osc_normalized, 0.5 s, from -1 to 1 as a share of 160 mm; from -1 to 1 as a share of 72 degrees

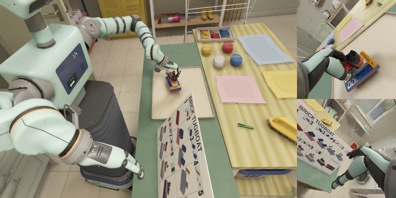R 429 -362 352, -1 0 -100, 100 0 -1, 81, tips 13 -10 103, 18 89 104, 3 90 105. L 472 271 85, 0 0 -100, -92 -40 0, 26, tips 13 -19 104, 20 -58 105, 6 -58 105. Base. Camera 570 -484 748, -23 64 -74, 97 22 -11

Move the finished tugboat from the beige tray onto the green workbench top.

[-0.001, 0.003, 0.001, 0.000, 0.000, 0.000, -1.00, 0.000, 0.000, 0.000, 0.000, 0.000, 0.000, 0.000, 0.000, 0.000, -0.112, 0.570, 0.027, -0.001, 0.000, 0.009, 0.71, 0.001, 0.004, -0.006, 0.000, 0.000, 0.000, 0.000, 0.000, 0.000, 0.000, 0.000, 0.000]
